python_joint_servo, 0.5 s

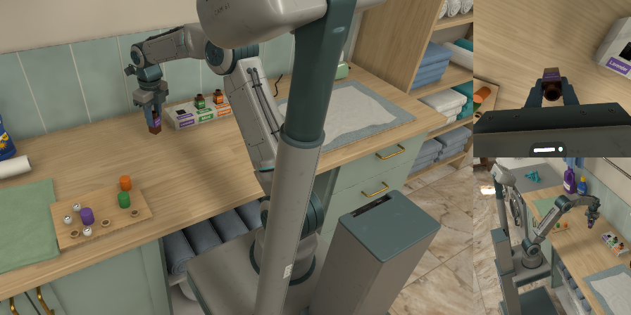R joints -2 36 14 81 -9 64 -12, 634 107 112, 0 1 -100, 47 -88 -1, 29. Torso joints 522. Base. Camera -323 397 778, 64 -41 -64, -51 -86 4
arm.servo_j([-0.027, 0.636, 0.240, 1.410, -0.149, 1.110, -0.208])
arm.gripper.move(0.029)
torso.move(0.522)
base.move(0.000, 0.000, 0.000)

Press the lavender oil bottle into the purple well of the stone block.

arm.servo_j([0.052, 0.829, 0.131, 1.045, -0.105, 1.274, -0.071])
arm.gripper.move(0.019)
